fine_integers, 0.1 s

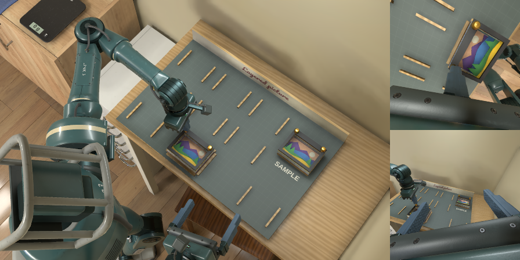R 375 -17 1288, 51 82 -26, 84 -42 34, 110. L 310 328 992, 10 -6 -99, -49 -87 0, 0. Base. Camera 381 -289 2379, -3 40 -92, 100 -5 -5
37541,-1726,128844,-17135,-14088,-16175,11000,30959,32834,99215,30058,-7911,1661,0,0,0,0

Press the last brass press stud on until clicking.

37593,-1723,128794,-17148,-14085,-16171,11000,30740,33140,97996,30070,-7906,1607,16,14,-6,-4
